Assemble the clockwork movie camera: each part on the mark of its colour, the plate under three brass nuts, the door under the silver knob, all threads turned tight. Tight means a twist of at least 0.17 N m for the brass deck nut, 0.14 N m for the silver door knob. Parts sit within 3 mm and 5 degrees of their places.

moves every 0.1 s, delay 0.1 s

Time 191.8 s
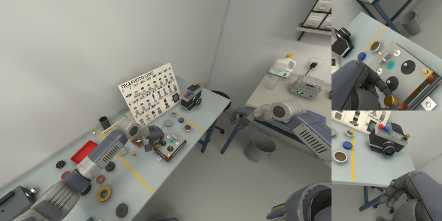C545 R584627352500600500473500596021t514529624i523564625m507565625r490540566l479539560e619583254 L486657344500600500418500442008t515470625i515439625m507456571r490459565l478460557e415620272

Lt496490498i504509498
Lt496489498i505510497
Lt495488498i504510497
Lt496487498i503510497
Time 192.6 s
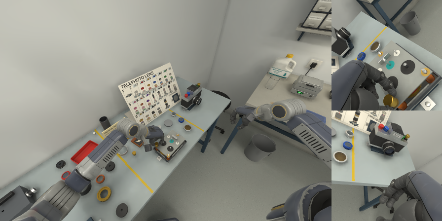C545 R584627352500600500473500596021t514529624i523564625m507565625r490540566l479539560e619584254 L486657344499600500419499442002t504467625i526444625m507456571r490459565l478460557e415620272

Lt495500499i504497500
Lt500503500i500495500
Lt507507500i494493500
Lt513508500i488493500
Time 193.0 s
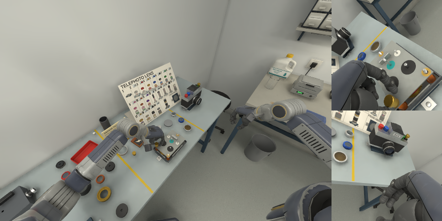C545 R584627352500600500473500596021t514529624i523564625m507565625r490540566l479539560e619583254 L486657344500600500419500442007t503469625i527438625m507456571r490459565l478460557e415620272

Lt514506500i487495500
Lt509500500i492501500
Lt504494499i497507499
Lt502489499i501511499
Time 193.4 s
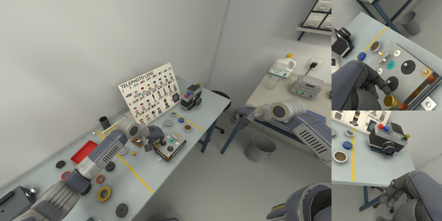C545 R584627352500600500473500596021t514529624i523564625m507565625r490540566l479539560e619583254 L486657344500600500418500442011t516472624i515437625m507456571r490459565l478460557e415620272

Lt499489498i502511498
Lt498491498
L499500499
Lt497490498i503509497
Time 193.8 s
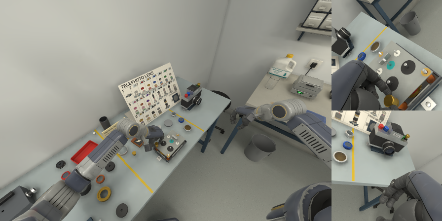C545 R584627352500600500473500596021t514529624i523564625m507565625r490540566l479539560e619584254 L486657344500600500418500442008t515470625i516439626m507456571r490459565l478460557e415620272

Lt496489498i504509497
Lt495488498i504510497
Lt496487498i504510498
Lt497487498i503511498
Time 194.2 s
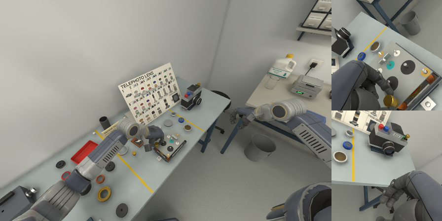C545 R584627352500600500473500596021t514529624i523564625m507565625r490540566l479539560e619584254 L486657344500600500419500442006t510469625i521440625m507456571r490459565l478460557e415620272

hold
Lt496496500i503502500
Lt495498500i504499500
Lt494500499i505498499
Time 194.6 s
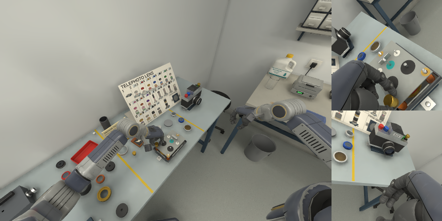C545 R584627352500600500473500596021t514529624i523564625m507565625r490540566l479539560e619584254 L486657344500600500419500442003t504467625i527444626m507456571r490459565l478460557e415620272

Lt498501499i502496499
Lt504505500i496494500
Lt511508500i490492500
Lt514507500i486494500
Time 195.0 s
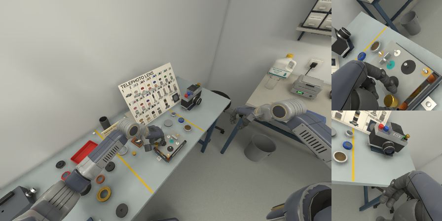C545 R584627352500600500473500596021t514529624i523564625m507565625r490540566l479539560e619583254 L486657344500600500419500442007t503469625i527438625m507456571r490459565l478460557e415620272

Lt511502499i490498500
Lt506496499i495504500
Lt502491499i500510499
Lt501489498i501512498
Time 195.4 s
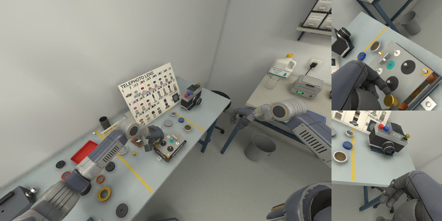C545 R584627352500600500473500596021t514529624i523564625m507565625r490540566l479539560e619583254 L486657344500600500418500442009t516471624i515438625m507456571r490459565l478460557e415620272

Lt499490498
Lt498491498i502509497
Lt497491498i503509497
Lt496490498i504509497
Lt496489498i505510497
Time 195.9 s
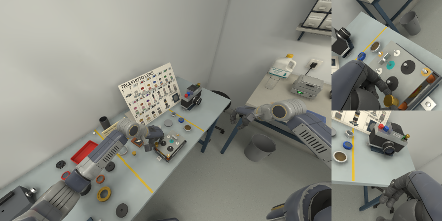C545 R584627352500600500473500596021t514529624i523564625m507565625r490540566l479539560e619583254 L486657344500600500418500442008t515470625i516439625m507456571r490459565l478460557e415620272

Lt496488498
Lt496487498i503511497
Lt498487499i502511498
hold
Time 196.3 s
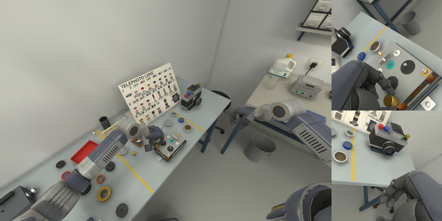C545 R584627352500600500473500596021t514529624i523564625m507565625r490540566l479539560e619584254 L486657344500600500419500442004t507468625i524442625m507456571r490459565l478460557e415620272

Lt496497499i503501500
Lt494500499i504498500
Li504496500
Lt501504500i499494500
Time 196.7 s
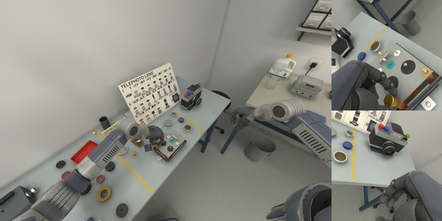C545 R584627352500600500473500596021t514529624i523564625m507565625r490540566l479539560e619583254 L486657344500600500419500442002t502466625i528443626m507456571r490459565l478460557e415620272

Lt509507500i493493500
Lt514507500i487493500
Lt513505500i488496500
Lt508499499i493502499
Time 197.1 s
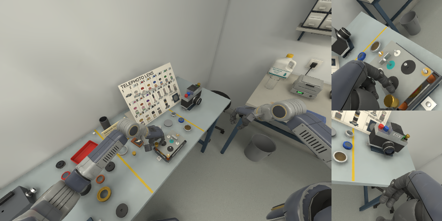C545 R584627352500600500473500596021t514529624i523564625m507565625r490540566l479539560e619583254 L486657344500600500419500442012t508472625i522436626m507456571r490459565l478460557e415620272

Lt504493499i498508499
Lt501489498i501511498
Lt499490498i502510498
Lt498491498
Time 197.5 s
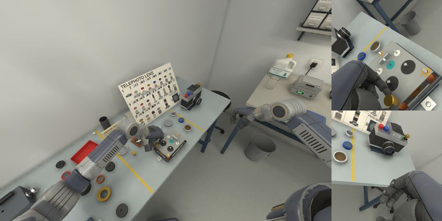C545 R584627352500600500473500596021t514529624i523564625m507565625r490540566l479539560e619583254 L486657344500600500418500442009t516470624i515438625m507456571r490459565l478460557e415620272

Lt497491498
Lt497490498i503509497
Lt496489498i504509497
Lt496488498i505510497
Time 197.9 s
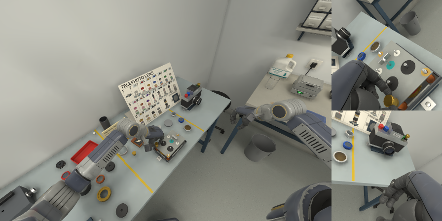C545 R584627352500600500473500596021t514529624i523564625m507565625r490540566l479539560e619584254 L486657344500600500418500442008t514470625i517439625m507456571r490459565l478460557e415620272

Lt496487498i504510498
Lt497487498i502511498
Li501510498
Lt496496500i503502500
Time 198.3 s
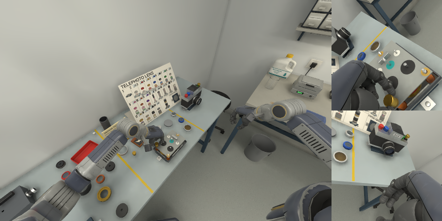C545 R584627352500600500473500596021t514529624i523564625m507565625r490540566l479539560e619584254 L486657344500600500419500442003t506467625i525443626m507456571r490459565l478460557e415620272

Lt495498500i504499500
Lt495500500i504497500
Lt499502500i501495500
Lt505506500i495493500
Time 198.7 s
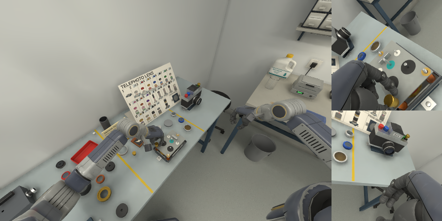C545 R584628352500600500473500596021t514529624i523564625m507565625r490540566l479539560e619584254 L486657344500600500419500442003t500467625i530442626m507456571r490459565l478460557e415620272

Lt512507500i489493500
Lt514506499i486495500
Lt511502499i491499500
Lt505496499i496505499
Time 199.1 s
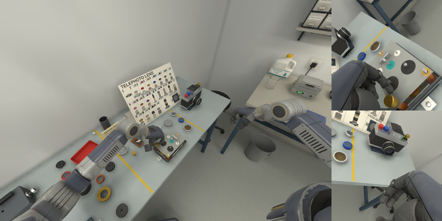C545 R584627352500600500473500596021t514529624i523564625m507565625r490540566l479539560e619583254 L486657344500600500418500442013t514473625i517434626m507456571r490459565l478460557e415620272

Lt502490498i501510498
Lt500489498i501511498
Lt498491498
Lt497491498i502509498
